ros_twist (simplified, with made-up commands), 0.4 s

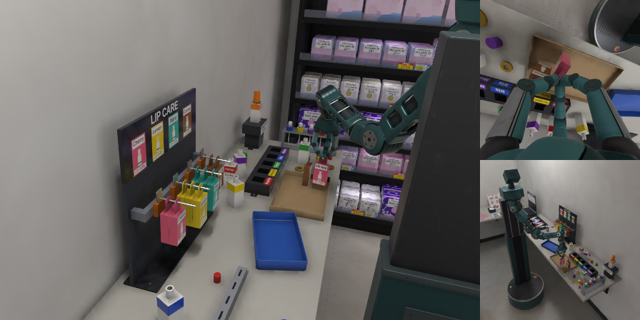R 496 294 154, 1 0 -100, -99 17 -1, 1, tips 0 -10 152, 7 4 150, -7 4 150. Base. Camera -860 232 708, 88 25 -41, 29 -96 5

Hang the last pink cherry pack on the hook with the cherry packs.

twist: {linear: {x: -0.015, y: 0.005, z: 0.177}, angular: {x: -0.01, y: 0.01, z: 0.03}}
gripper: {position: 0.000}
thumb: {thumb_x: 0.000, thumb_y: 0.000, thumb_z: 0.000}
index: {index_x: 0.000, index_y: 0.000, index_z: 0.000}
middle: {middle_x: 0.000, middle_y: 0.000, middle_z: 0.000}
cmd_vel: {linear: {x: 0.000, y: 0.000}, angular: {z: 0.000}}
